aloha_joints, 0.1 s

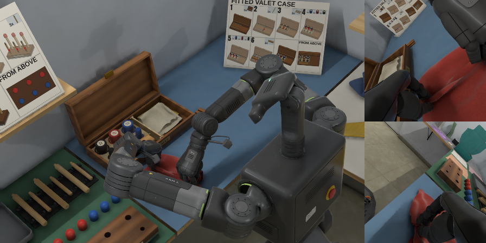R joints 94 25 -105 106 100 -40 -26, 372 47 18, 0 2 -100, -16 99 2, 0, tips 14 32 125, 25 45 124, 6 47 126, -10 40 61, -21 39 56. L joints 109 27 -129 81 -32 33 116, 537 74 17, 1 -1 -100, -16 99 -1, 0, tips 15 -36 126, 23 -49 125, 8 -49 126, -10 -40 64, -21 -39 58. Torso joints 230. Base. Camera -484 926 1496, 51 -51 -69, -73 -68 -5
[1.894, 0.467, -2.258, 1.422, -0.558, 0.584, 2.029, 0.00, 0.015, -0.036, 0.126, 0.023, -0.049, 0.125, 0.008, -0.049, 0.126, -0.010, -0.040, 0.064, -0.021, -0.039, 0.058, 1.638, 0.439, -1.829, 1.857, 1.743, -0.695, -0.458, 0.00, 0.014, 0.032, 0.125, 0.025, 0.045, 0.124, 0.006, 0.047, 0.126, -0.010, 0.040, 0.061, -0.021, 0.039, 0.056, 0.230, 0.000, 0.000, 0.000]

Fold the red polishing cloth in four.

[1.919, 0.474, -2.261, 1.439, -0.556, 0.592, 2.041, 0.00, 0.019, -0.070, 0.110, 0.019, -0.034, 0.118, 0.004, -0.033, 0.116, -0.010, -0.040, 0.061, -0.020, -0.040, 0.055, 1.659, 0.442, -1.822, 1.870, 1.759, -0.704, -0.450, 0.00, 0.019, 0.065, 0.111, 0.019, 0.035, 0.118, 0.005, 0.033, 0.117, -0.010, 0.040, 0.058, -0.021, 0.039, 0.054, 0.230, 0.000, 0.000, 0.000]
